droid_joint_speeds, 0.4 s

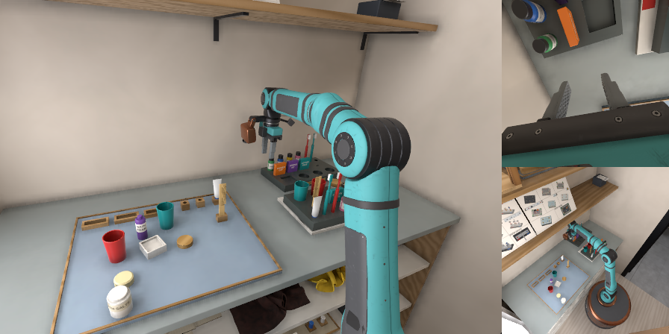R joints 9 15 80 1 84 -101, 802 -117 148, 0 2 -100, -100 -2 0, 50. Camera -88 405 557, 81 -41 -42, -43 -90 5

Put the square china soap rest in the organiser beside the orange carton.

[-0.28, -0.22, 0.30, 0.03, -0.12, 0.88, 0.47]
